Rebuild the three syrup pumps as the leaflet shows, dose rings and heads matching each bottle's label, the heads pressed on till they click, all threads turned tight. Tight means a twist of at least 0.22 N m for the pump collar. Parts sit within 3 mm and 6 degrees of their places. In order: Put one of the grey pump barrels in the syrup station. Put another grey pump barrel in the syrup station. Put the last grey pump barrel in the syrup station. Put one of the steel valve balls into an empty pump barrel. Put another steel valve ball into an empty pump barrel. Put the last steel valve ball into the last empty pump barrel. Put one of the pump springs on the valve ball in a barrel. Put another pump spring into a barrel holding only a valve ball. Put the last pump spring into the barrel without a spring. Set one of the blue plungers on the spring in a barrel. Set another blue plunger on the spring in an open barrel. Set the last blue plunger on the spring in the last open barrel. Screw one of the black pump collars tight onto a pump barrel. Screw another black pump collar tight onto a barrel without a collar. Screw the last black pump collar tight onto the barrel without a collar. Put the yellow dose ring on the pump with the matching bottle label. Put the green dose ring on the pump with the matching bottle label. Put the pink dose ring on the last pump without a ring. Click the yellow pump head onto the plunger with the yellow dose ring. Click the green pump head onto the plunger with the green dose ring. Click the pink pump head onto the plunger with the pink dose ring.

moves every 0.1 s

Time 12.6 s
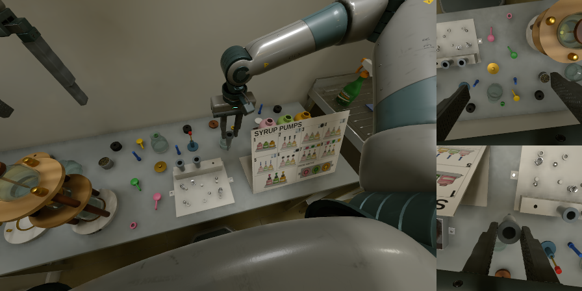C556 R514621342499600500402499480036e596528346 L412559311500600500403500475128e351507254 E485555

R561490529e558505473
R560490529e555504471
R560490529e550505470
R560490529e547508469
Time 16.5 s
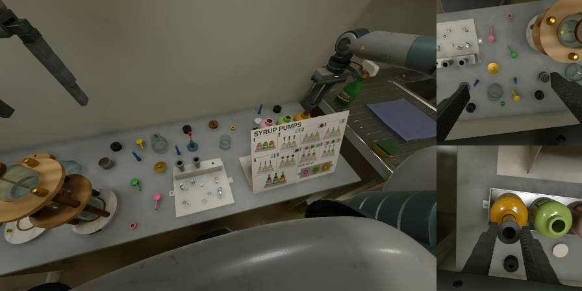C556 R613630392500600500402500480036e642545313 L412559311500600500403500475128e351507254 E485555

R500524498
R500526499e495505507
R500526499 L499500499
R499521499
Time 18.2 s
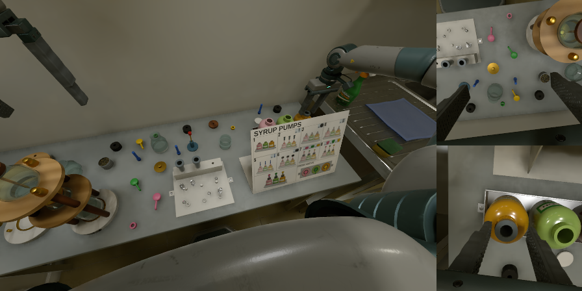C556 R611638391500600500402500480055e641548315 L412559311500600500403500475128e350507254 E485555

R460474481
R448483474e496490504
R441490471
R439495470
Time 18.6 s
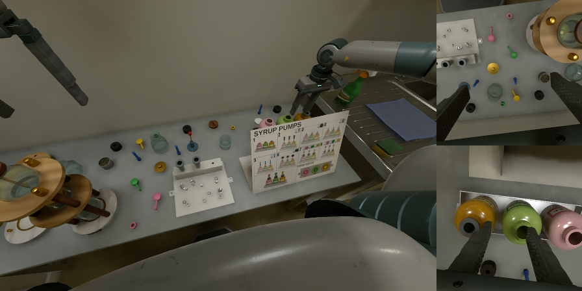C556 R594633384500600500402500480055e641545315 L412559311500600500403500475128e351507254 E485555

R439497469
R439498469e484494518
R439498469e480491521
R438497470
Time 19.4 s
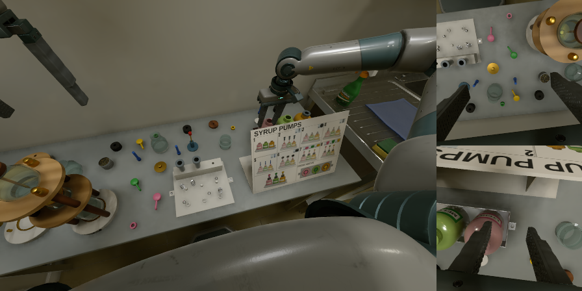C556 R555632366500600500402500480055e627540329 L412559311500600500403500475128e351507254 E485555

R439497470
R439497470
R439498470
R439498469e445495530
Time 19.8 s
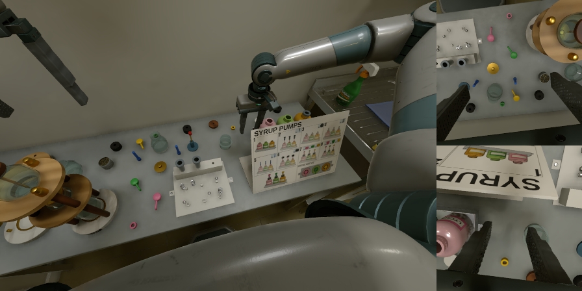C556 R534631356501600500402501480055e613536340 L412559311500600500403500475128e351507254 E485555

R439498469e443494528
R439498469e439495526
R439498470e438496523
R439498470e435498520
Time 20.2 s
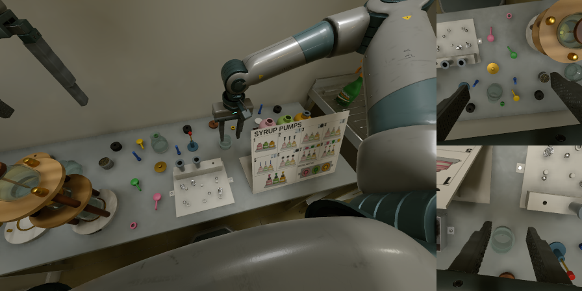C556 R510631345500600500402500480055e592534349 L412559311500600500403500475128e351507254 E485555

R440498470e435500517
R440499470e432499513
R440500470
R444504472
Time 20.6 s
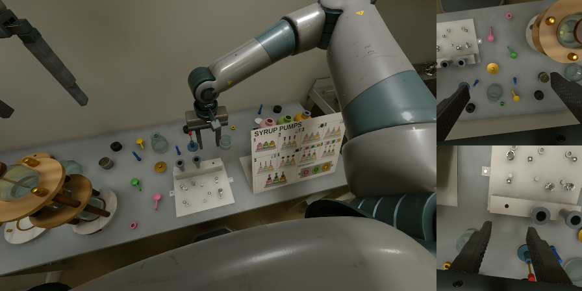C556 R490631335501600500402501480055e569533354 L412559311500600500403500475128e351507254 E485555

R451508475
R465514482
R480519489
R492518495
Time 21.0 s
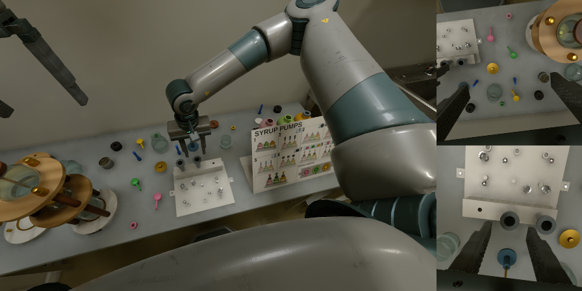C556 R478635330501600500402501480055e553537356 L412559311500600500403500475128e352507254 E485555

R498512497
hold
hold
hold
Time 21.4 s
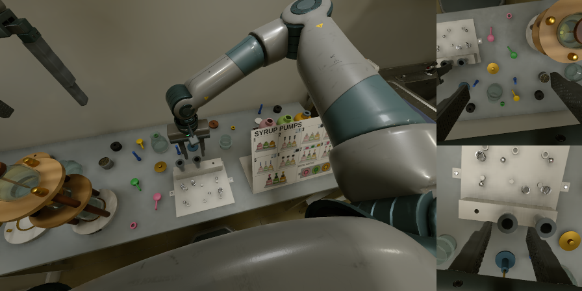C556 R477638329500600500402500480055e552540356 L412559311500600500403500475128e351507254 E485555

hold
hold
R503500500
R504500500
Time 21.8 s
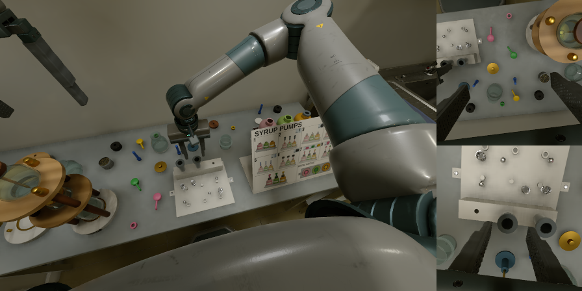C556 R477638330500600500402500480055e552540356 L412559311500600500403500475128e351507254 E485555

hold
hold
hold
R502501499
R502508498
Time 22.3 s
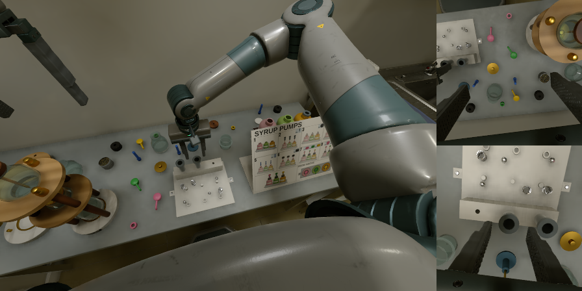C556 R478639330500600500402500480055e552540356 L412559311500600500403500475128e351507254 E485555

R502515498
R502518498
R502517499e497510501
R501515499
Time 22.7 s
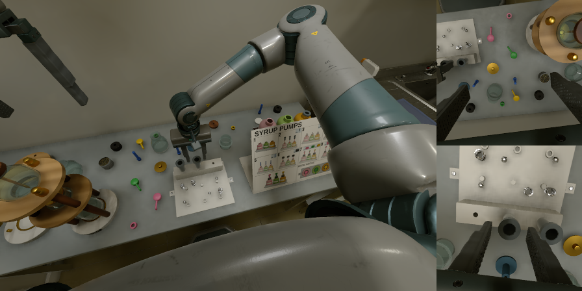C556 R478645329500600500402500480055e552544356 L412559311500600500403500475128e351507254 E485555

R501512499
R501507499
hold
hold
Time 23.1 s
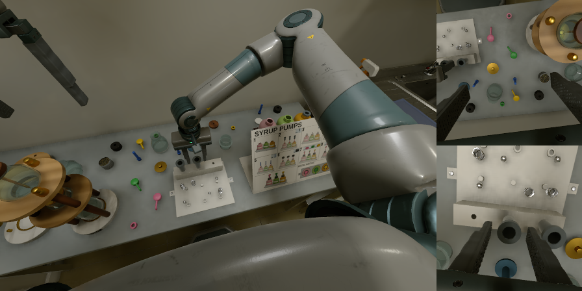C556 R478648329500600500402500480055e551545356 L412559311500600500403500475128e351507254 E485555

R501500499500500500476
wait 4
R501499499500500500494
hold
hold
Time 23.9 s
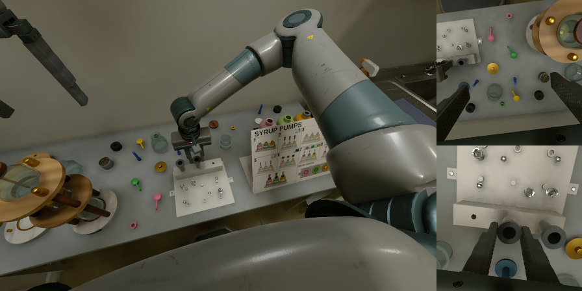C556 R478648329500600500402500480036e551546356 L412559311500600500403500475128e351507254 E485555

R501484500
R502468500
R502449500
R506441500
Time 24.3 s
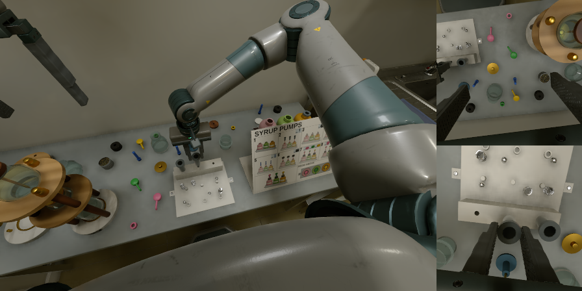C556 R478639329500600500402500480036e552540356 L412559311500600500403500475128e351507254 E485555

R520445508e530463494
R537457517500500500500e547470493
R552471526
R559480529
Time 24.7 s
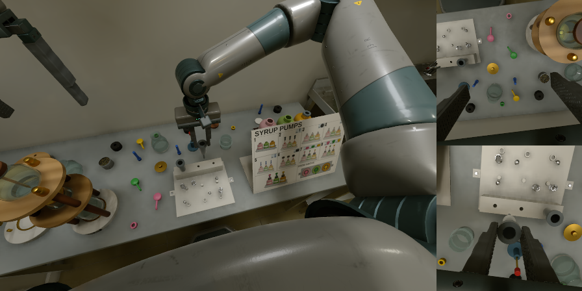C555 R488623334500600500402500480036e567529354 L413559311500600500403500475128e352507255 E485555

R562486531
R562488531e568498484
R562489531
R561489530
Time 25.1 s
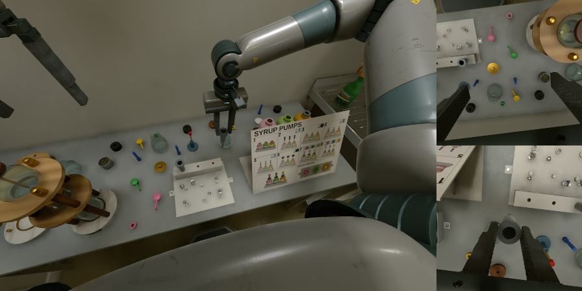C556 R508619345499600500402499480036e591528348 L412559311500600500403500475128e351507254 E485555

R562490530
R562490531e556505474
R562490531e553503472
R561489531
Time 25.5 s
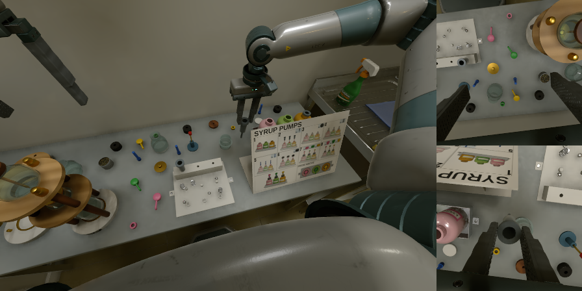C556 R529615356499600500402499480036e611530339 L412559311500600500403500475128e351507254 E485555

R561489531
R561489531
R562489531
R561489531e531507475
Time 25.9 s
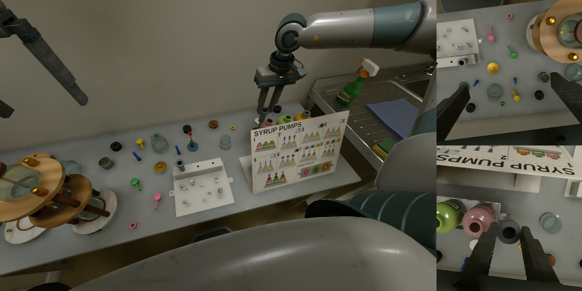C556 R550612366499600500402499480036e626533329 L412559311500600500403500475128e351507254 E485555

R561489530e526505477
R561489530e523506479
R561491530e519506482
R560493530e515506485
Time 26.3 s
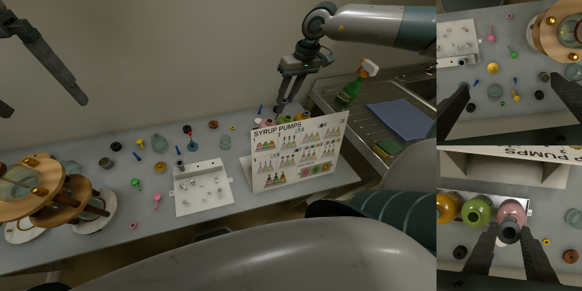C556 R568609376499600500402499480036e635535321 L412559311500600500403500475128e351507254 E485555

R555498528e511506489
R547503524e507506493
R531511516
R516517508
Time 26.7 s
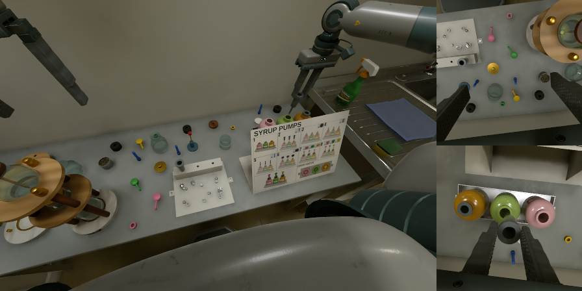C556 R588610386499600500402499480036e638537317 L412559311500600500403500475128e350507254 E485555

R506515502
hold
hold
hold
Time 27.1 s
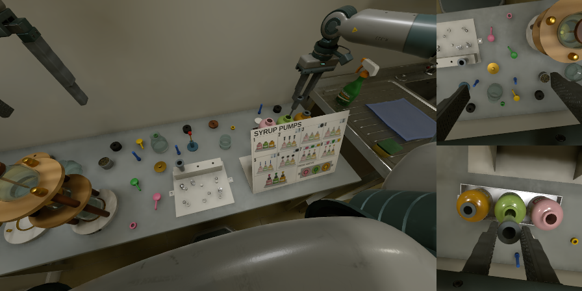C556 R590614387500600500402500480036e639539317 L412559311500600500403500475128e351507254 E485555

hold
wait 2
R497498499
hold
hold
